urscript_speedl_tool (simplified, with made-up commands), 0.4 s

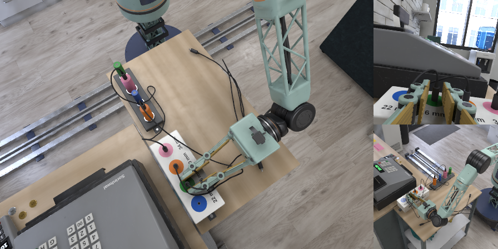R -11 606 45, -83 13 -54, -54 0 84, 26. Camera 705, -4 94 33, 100 4 0

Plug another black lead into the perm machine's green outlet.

speedl(in_tool([0.000, 0.001, -0.060, 0.08, 0.01, -0.05]), a=5)
rq_move(217)
